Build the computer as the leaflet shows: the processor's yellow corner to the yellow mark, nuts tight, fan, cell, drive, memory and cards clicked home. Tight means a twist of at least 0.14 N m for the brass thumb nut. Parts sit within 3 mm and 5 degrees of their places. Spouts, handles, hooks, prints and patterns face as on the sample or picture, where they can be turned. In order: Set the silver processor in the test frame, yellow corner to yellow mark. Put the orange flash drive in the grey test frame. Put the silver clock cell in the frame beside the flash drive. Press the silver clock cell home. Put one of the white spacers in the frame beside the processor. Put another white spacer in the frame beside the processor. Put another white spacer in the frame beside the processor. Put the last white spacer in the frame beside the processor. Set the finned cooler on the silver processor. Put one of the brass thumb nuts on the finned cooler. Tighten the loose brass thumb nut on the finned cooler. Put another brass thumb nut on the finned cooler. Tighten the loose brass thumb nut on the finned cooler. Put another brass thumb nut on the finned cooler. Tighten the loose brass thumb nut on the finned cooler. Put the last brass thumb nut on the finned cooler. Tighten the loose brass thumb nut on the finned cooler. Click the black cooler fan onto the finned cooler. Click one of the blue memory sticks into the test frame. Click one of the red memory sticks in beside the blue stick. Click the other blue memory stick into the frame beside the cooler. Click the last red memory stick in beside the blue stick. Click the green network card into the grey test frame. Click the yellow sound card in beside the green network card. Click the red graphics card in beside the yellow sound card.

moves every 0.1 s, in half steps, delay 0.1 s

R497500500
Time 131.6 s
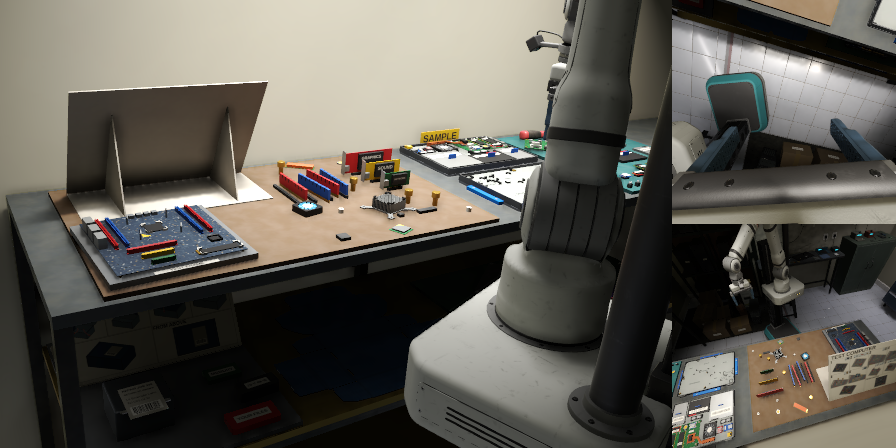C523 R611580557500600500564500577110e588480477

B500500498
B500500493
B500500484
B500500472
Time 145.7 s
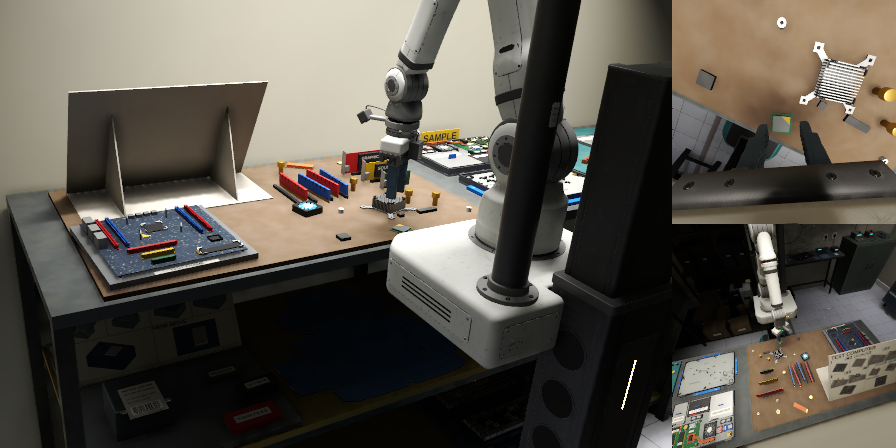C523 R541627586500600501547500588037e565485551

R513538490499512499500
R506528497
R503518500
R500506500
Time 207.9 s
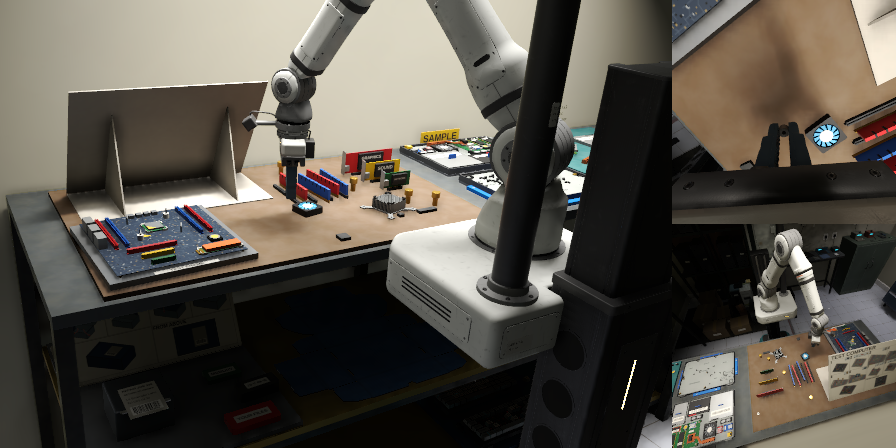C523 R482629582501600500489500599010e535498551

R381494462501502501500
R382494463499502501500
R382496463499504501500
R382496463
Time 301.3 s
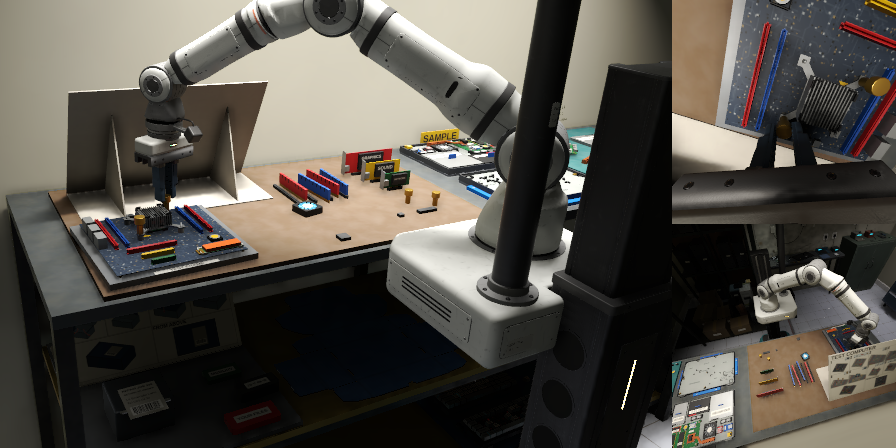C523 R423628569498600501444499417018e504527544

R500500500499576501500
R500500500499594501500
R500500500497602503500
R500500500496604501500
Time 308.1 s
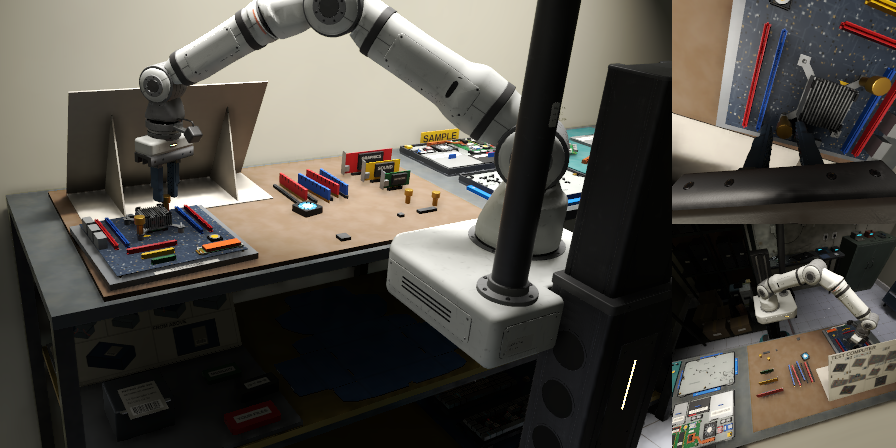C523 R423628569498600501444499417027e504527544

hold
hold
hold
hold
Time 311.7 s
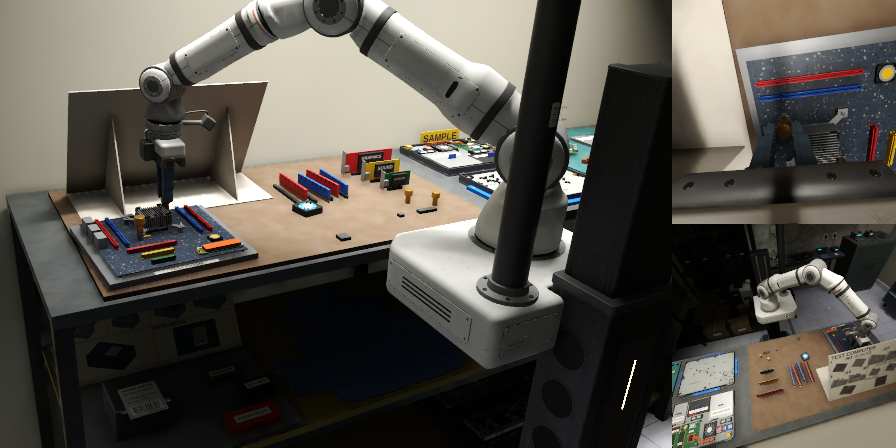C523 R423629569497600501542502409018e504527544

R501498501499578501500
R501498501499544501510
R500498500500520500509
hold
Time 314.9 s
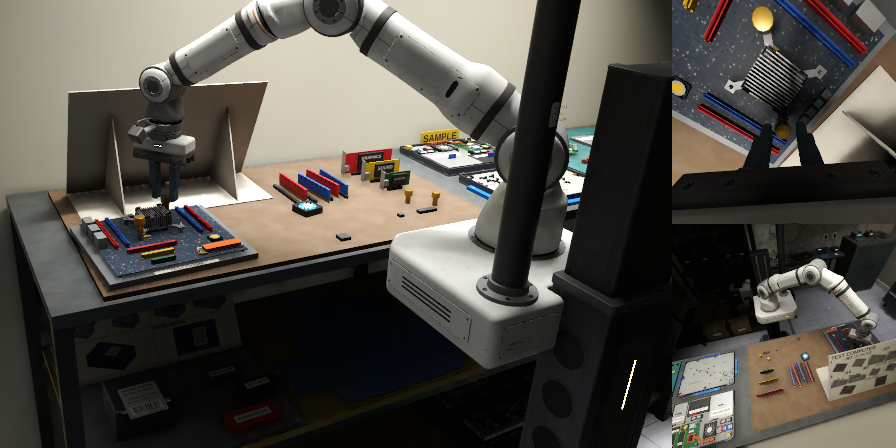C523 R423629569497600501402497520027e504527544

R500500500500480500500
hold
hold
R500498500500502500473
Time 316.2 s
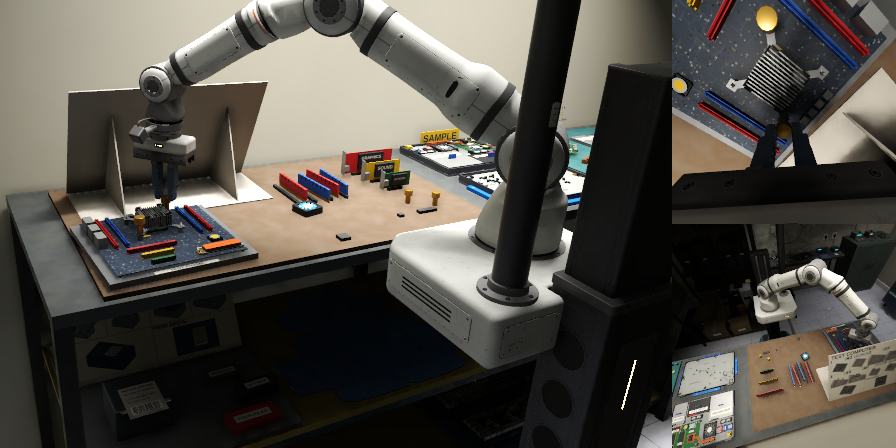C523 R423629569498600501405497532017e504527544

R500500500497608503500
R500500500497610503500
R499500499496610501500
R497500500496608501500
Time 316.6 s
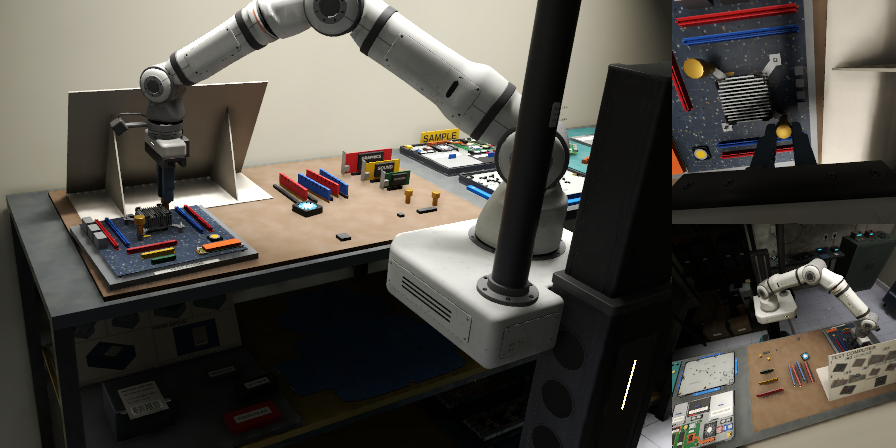C523 R423629569497600501456498590017e504526544

R497500500496608501500
R497500500497610503500
R497500500497610503500
R499500501496610501500
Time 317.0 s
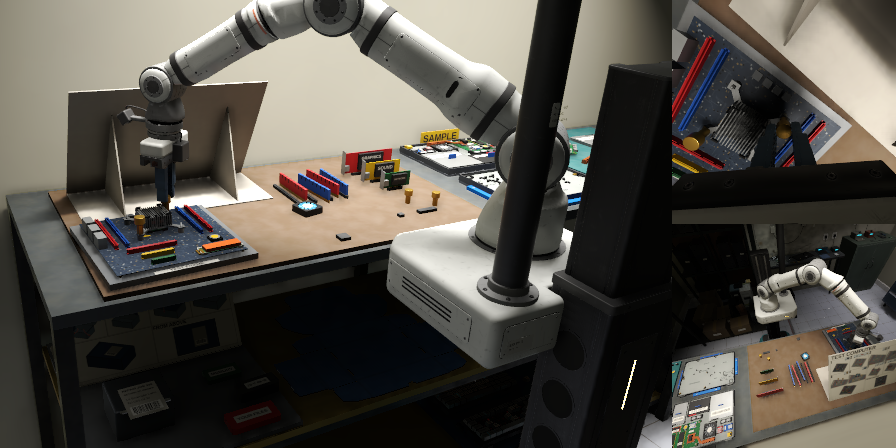C523 R423629569498600502535499594017e504527544

R499500501494610503500
R499500501496610504500
R499500501497610503500
R499500501497610503500
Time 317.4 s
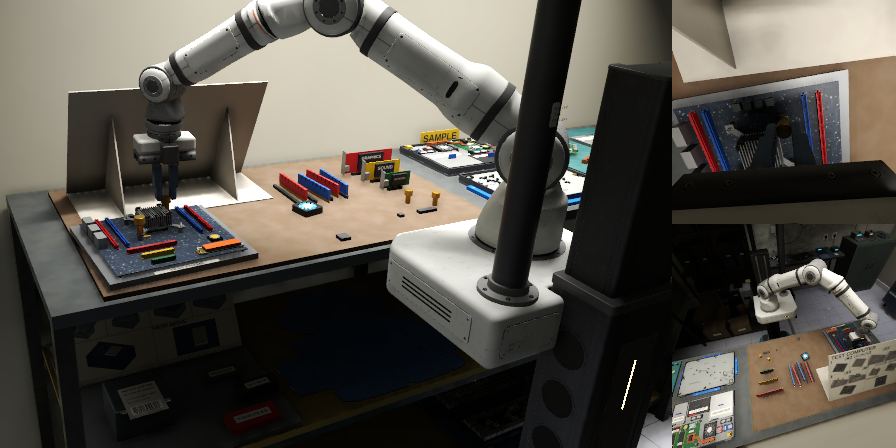C523 R423629569498600501592501538017e504527544

R499500501497610503500
R499500501497610503500
R499500501499610504500
R499500501499604504500
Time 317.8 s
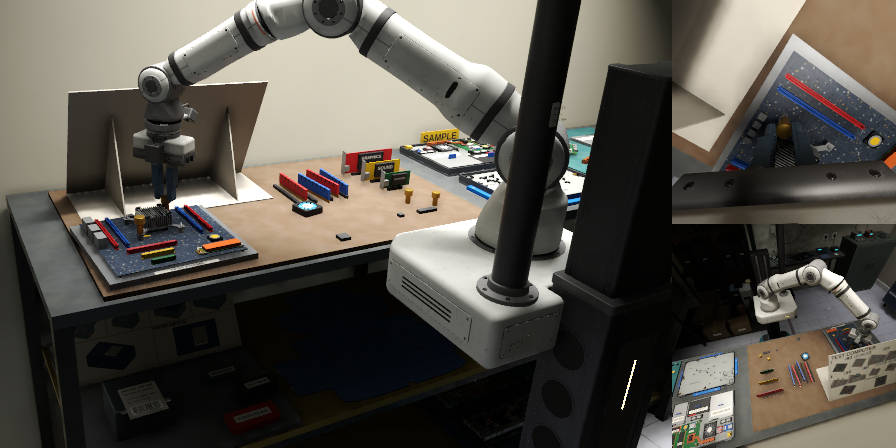C523 R423629569498600501591502459017e503527544

R499500501499578504500
R500500500499546501500
R499500501500520500500
hold
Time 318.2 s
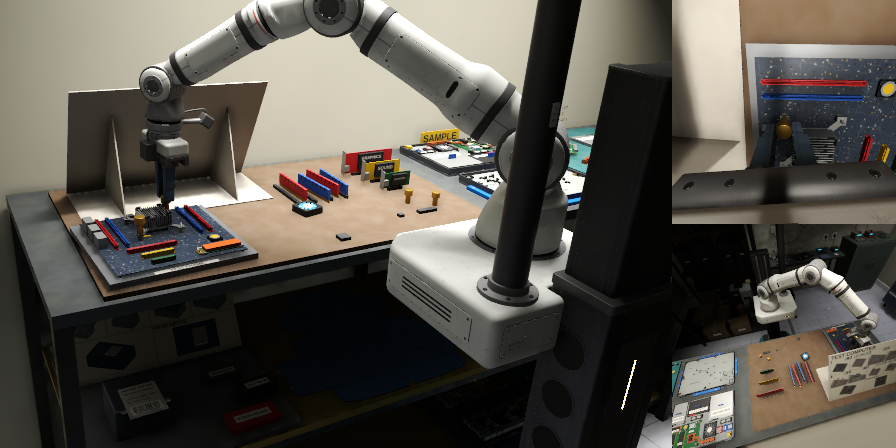C523 R423629569498600501562502422018e504527544

hold
R499500501501502501510
R499500501501502501509
hold
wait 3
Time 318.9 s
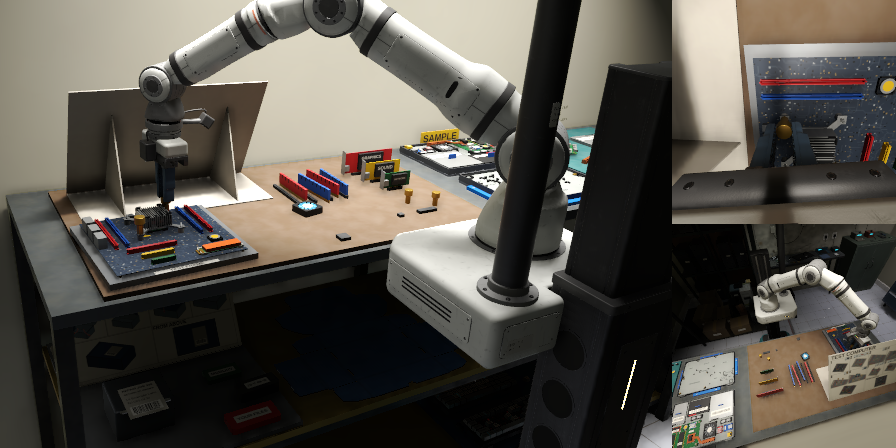C523 R423629569498600501561502421018e504527544

R500500500
hold
R501496499
R500486500
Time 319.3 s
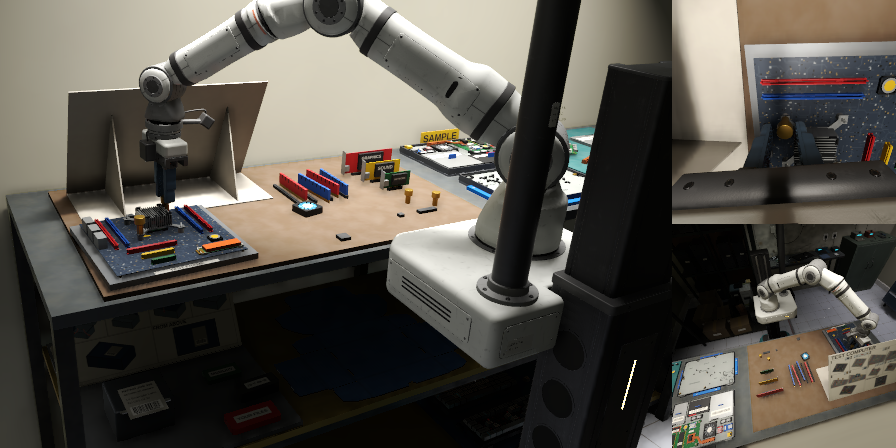C523 R423629569498600501561502420027e504527544

R503476500
R510468504500492500500
R524468510500484500503
R548480519500468500500
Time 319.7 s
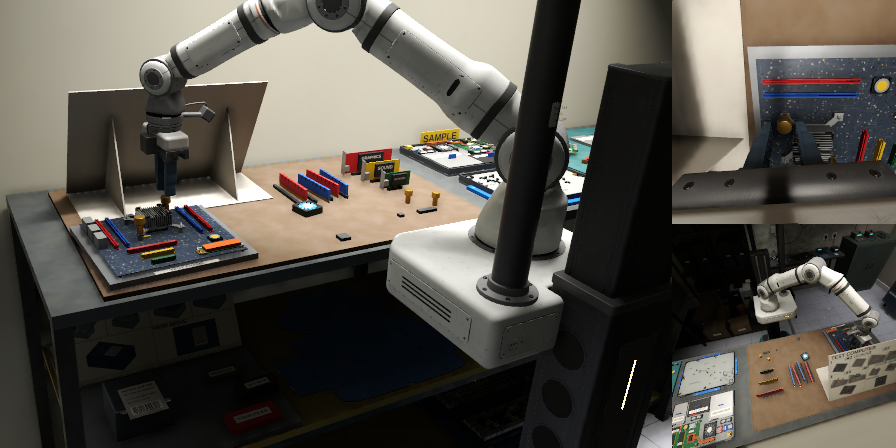C523 R423624569497600501562503422027e505524544

R570494529501452499500
R592502540501436499500
R607502546501426499500
R614502547501422499500
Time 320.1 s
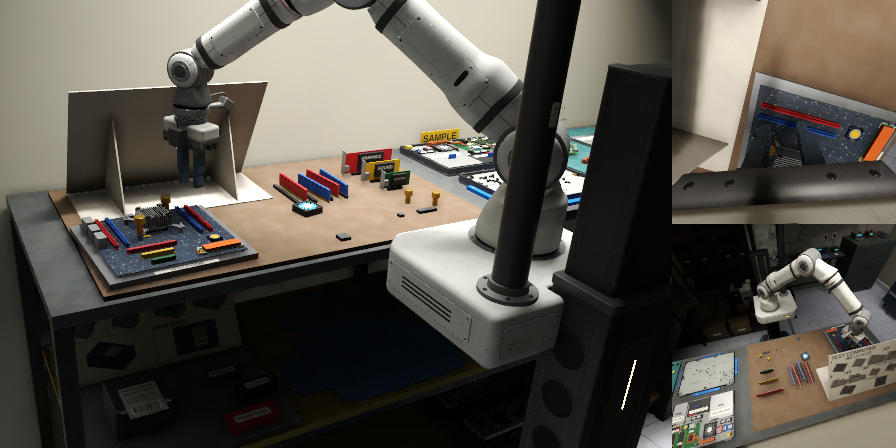C523 R438622575497600501585503447030e514514546

R614502547503422497500
R612502548501420496500
R614502550501420496500
R615502548501420499500
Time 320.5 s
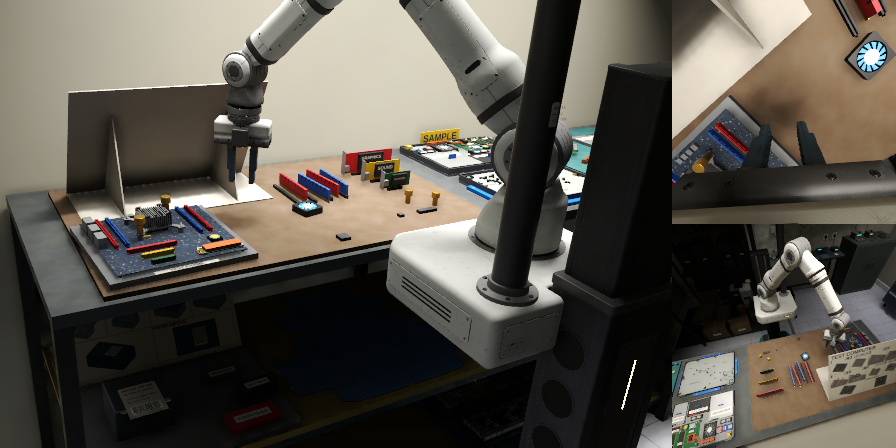C523 R462622585498600501600502503030e527503551

R614502547501420499500
R614502547503420497500
R612504548503420497500
R612504548501420496500
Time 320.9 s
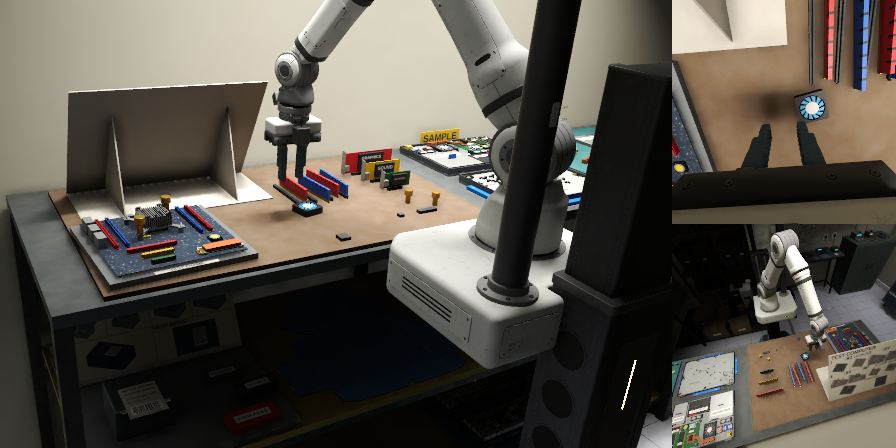C523 R487623596498600501581501558030e540497555

R612502548500420497500
R612502548501420499500
R614502550501420499500
R615502548501420496500
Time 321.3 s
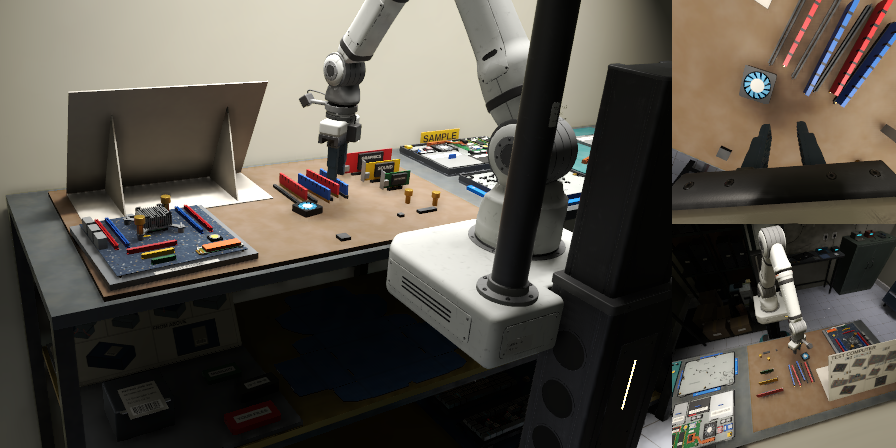C523 R511624606498600500535501594030e551493560

R612502548501422496500
R609502548501422499500
R607504546501424499500
R590504540501436499500
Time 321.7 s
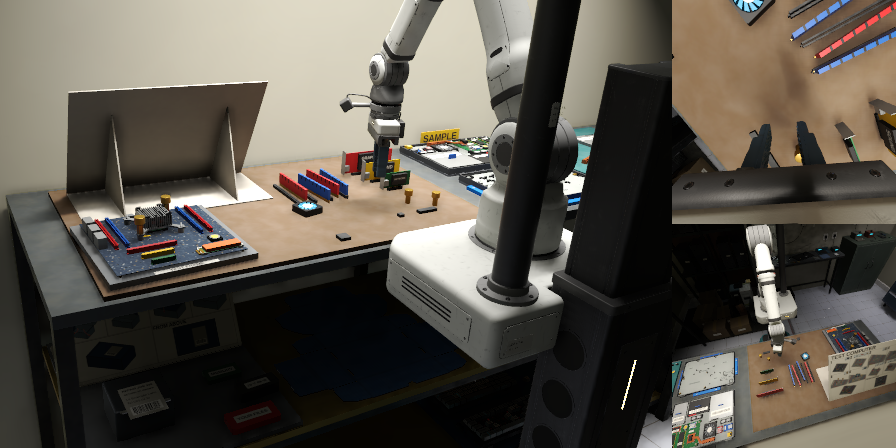C523 R536624616499600500478500597030e563491565

R568508530500450497500
R543518519500468497500
R520524511501484499500
R506522506
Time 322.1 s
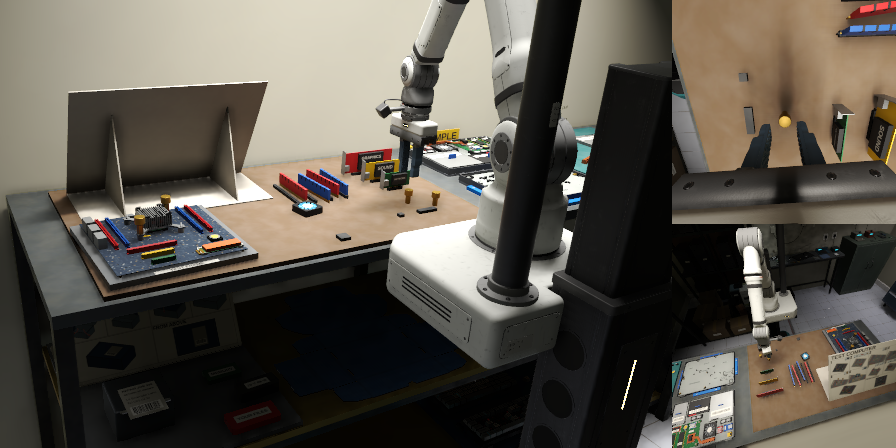C523 R551626622499600499443500582030e570493569

R503516500
R500508500
R500502500
hold
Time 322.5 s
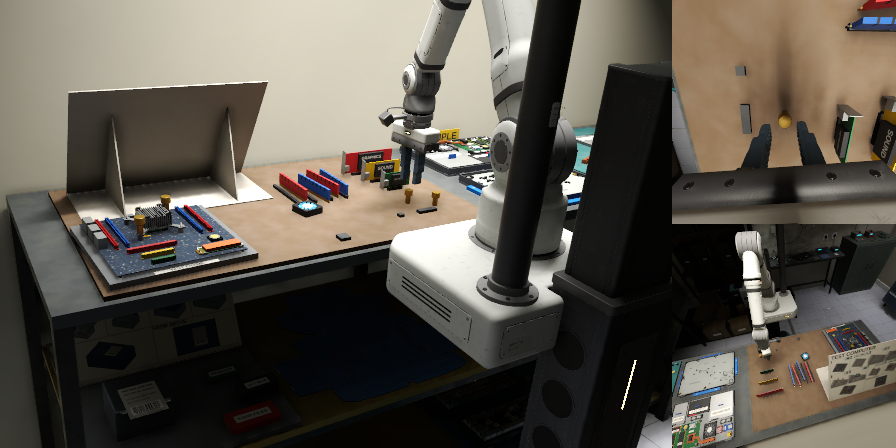C523 R552630623500600500441500581030e569494572

hold
R500508500500508500500
R500516500500518500500
R499522501500524500500
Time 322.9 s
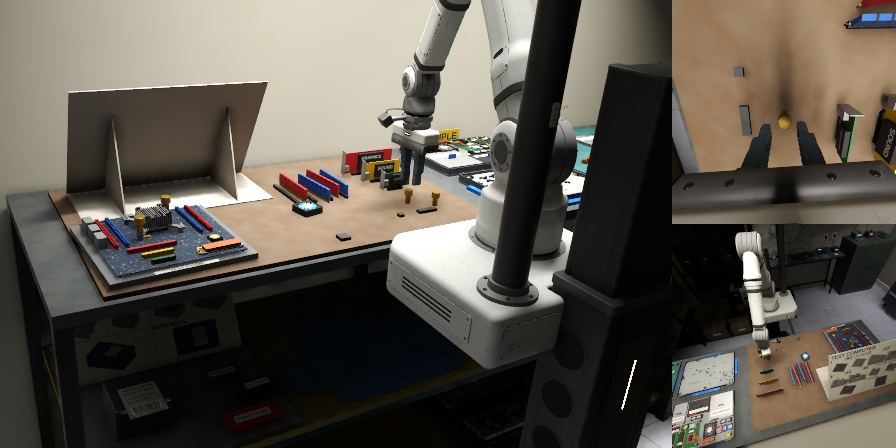C523 R552631623500600500445500583030e569495573

R499526501500526500500
R500522500500516500500
R500516500500506500500
R500508500
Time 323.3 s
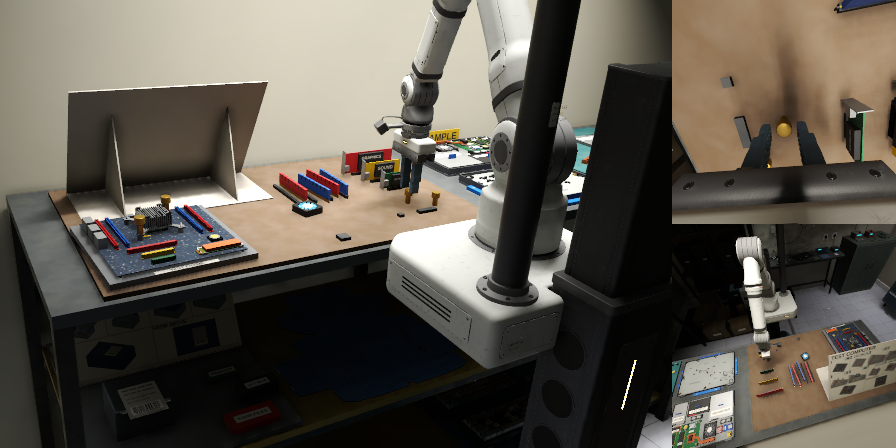C523 R552636623500600500457500590030e568497576

hold
R500500500
R500500500500500500484
hold
hold
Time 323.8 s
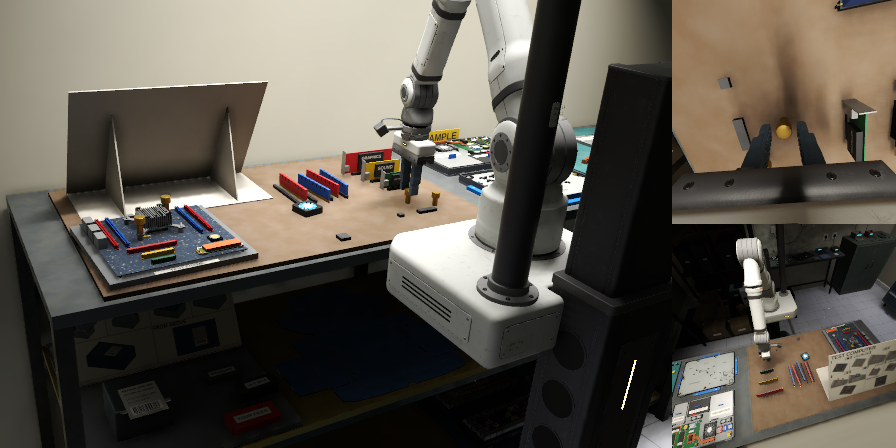C523 R552637623500600500457500590027e567498577

hold
hold
hold
R501500499500500500495
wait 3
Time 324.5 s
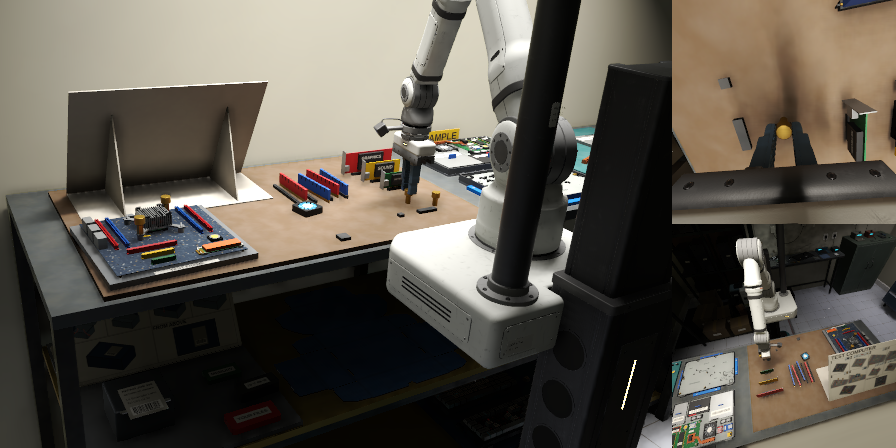C523 R552637623500600500457500590018e568498577

R500486500
R499474499
R489466494500496500500
R476466488500490500500
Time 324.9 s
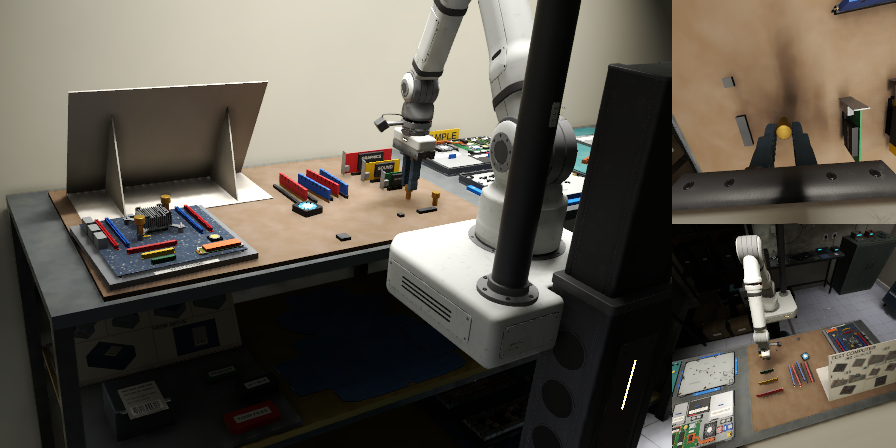C523 R552633623500600500457500590018e568496575

R449474478500480500500
R426484467500470500500
R405488457500462500500
R392488450500458500500
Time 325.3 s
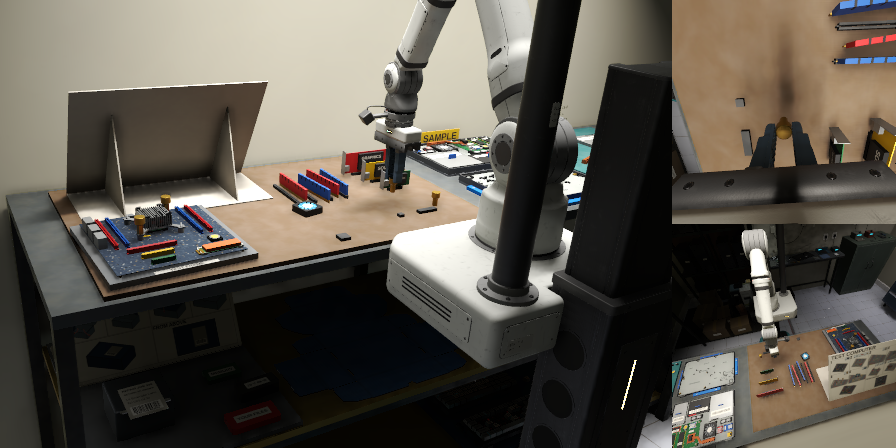C523 R539628617500600500442500582018e564494569

R386486447499456501500
R385486446499456501500
R386486447499456501500
R386486447500456500500
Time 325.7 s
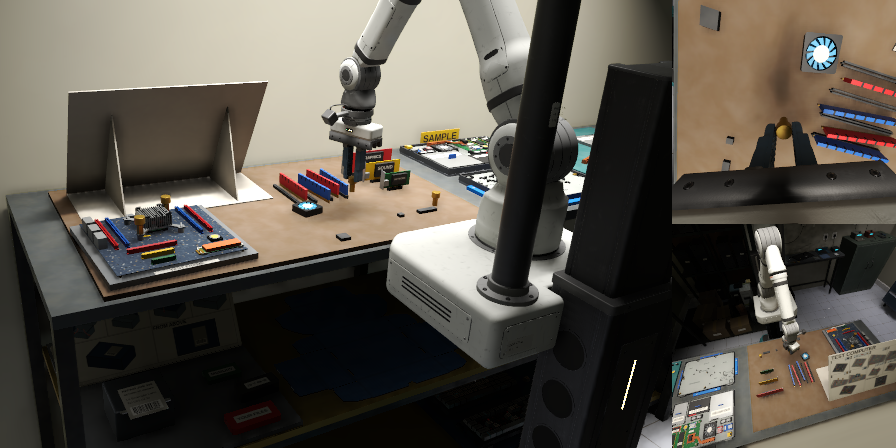C523 R515626606500600500419500559018e553493562

R386486447500454500500
R385486446499454501500
R383486447499456501500
R385488449499456501500
